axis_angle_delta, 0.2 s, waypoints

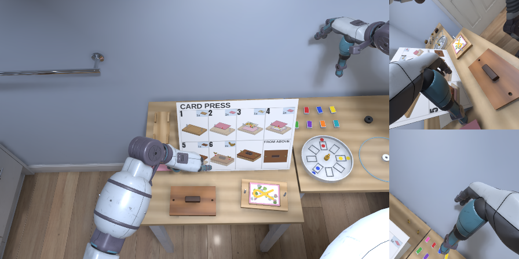R 702 -329 1216, 13 7 -99, 99 5 14, 119, tips 21 -14 152, 30 130 154, 6 130 155. L 562 165 901, 28 -8 -96, 25 97 0, 85, tips 21 13 152, 22 -129 153, 9 -54 93. Base. Camera 86 199 1991, 50 -7 -87, -21 -98 -4

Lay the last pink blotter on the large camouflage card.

right position: 0.0 0.0 0.0; rotation: -0.80 0.55 -0.24 0.1; thumb: 0.0 0.0 0.0; index: 0.0 0.0 0.0
left position: 2.4 5.4 -0.1; rotation: -0.22 -0.71 0.67 1.5; thumb: 0.0 0.0 0.1; index: 0.0 0.0 0.0; middle: 0.0 0.0 -0.1
base: 0.0 0.0 0.0
